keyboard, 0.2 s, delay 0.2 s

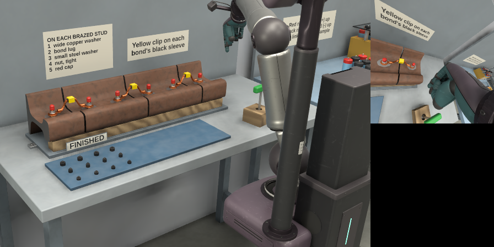R 173 479 1718, 0 100 1, -14 -1 99, 0, tips 21 44 81, 17 47 124, 6 44 74, -10 40 66, -22 39 60. Base. Camera 1539, 2 41 91, 100 -4 0

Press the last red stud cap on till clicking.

-
